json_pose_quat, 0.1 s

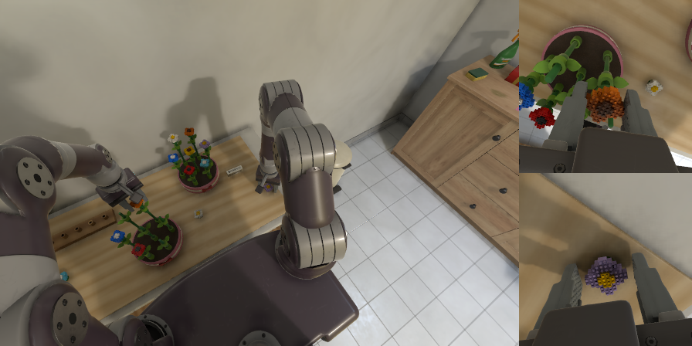R 371 -300 31, 0 0 -100, -70 -71 0, 53. L 449 136 229, 0 0 -100, 26 -97 0, 37. Base. Camera 1 -36 880, 45 -27 -85, -51 -86 0
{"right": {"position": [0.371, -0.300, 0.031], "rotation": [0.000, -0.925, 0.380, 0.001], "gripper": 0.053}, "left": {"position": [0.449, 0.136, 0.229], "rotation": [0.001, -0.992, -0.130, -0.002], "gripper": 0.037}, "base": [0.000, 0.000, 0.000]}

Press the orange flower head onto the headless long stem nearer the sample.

{"left": {"position": [0.449, 0.135, 0.219], "gripper": 0.027}}
